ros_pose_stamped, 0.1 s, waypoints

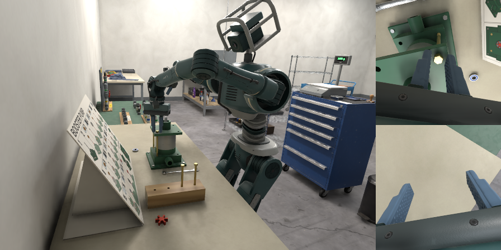R 316 -516 254, 35 -35 -87, -71 -71 0, 79. L 455 1 181, -1 1 -100, 90 -44 -1, 22. Base. Camera 638 1021 523, -29 -91 -29, -95 29 4
right_pose: {position: {x: 0.3163, y: -0.5156, z: 0.2542}, orientation: {x: 0.893, y: -0.368, z: 0.239, w: 0.100}}
right_gripper: {position: 0.0793}
left_pose: {position: {x: 0.4550, y: 0.0006, z: 0.1814}, orientation: {x: -0.850, y: -0.527, z: 0.002, w: 0.005}}
left_gripper: {position: 0.0216}
base: {forward: 0.0000, left: 0.0000, turn_left: 0.000}

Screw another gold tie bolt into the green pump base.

right_pose: {position: {x: 0.3166, y: -0.5155, z: 0.2541}, orientation: {x: 0.894, y: -0.366, z: 0.241, w: 0.099}}
left_pose: {position: {x: 0.4551, y: 0.0006, z: 0.1821}, orientation: {x: -0.852, y: -0.523, z: 0.002, w: 0.005}}
left_gripper: {position: 0.0000}
base: {forward: -0.0003, left: -0.0007, turn_left: 0.000}
